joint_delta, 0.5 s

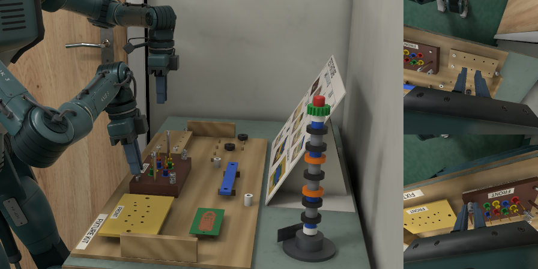R joints 46 15 -79 108 36 -99 84, 357 8 71, 21 1 -98, 2 100 1, 13. L joints 39 68 -48 123 72 -94 48, 356 299 156, 0 0 -100, 1 100 0, 19. Torso joints 450. Base. Camera 669 -1205 557, -13 94 -31, 99 14 1

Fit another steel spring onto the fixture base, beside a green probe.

R492501494488490515496495 B500500500
